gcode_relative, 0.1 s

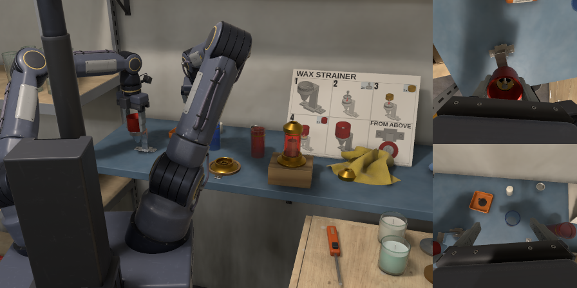R 552 -267 179, 52 -7 -85, -14 -99 0, 110. L 527 -26 116, 0 0 -100, -60 -80 0, 58. Base. Camera -870 -295 681, 91 -1 -42, -2 -100 -3

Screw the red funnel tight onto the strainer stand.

T2 G91 G1 X-0.3 Y0.0 Z-0.1 A0.0 B0.0 C0.0 S73.4
